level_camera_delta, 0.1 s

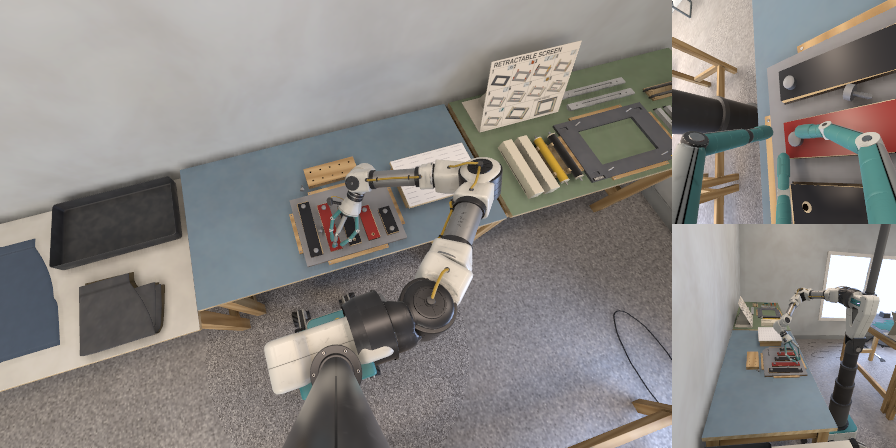R -2 1085 340, -31 76 -57, 34 65 68, 30, tips 0 -21 199, 19 10 199, -19 11 200. Base. Camera 1140, 0 93 36, 100 0 0

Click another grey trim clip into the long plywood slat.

R498497500529501483501t500499500i500500500m500500500 B500500500
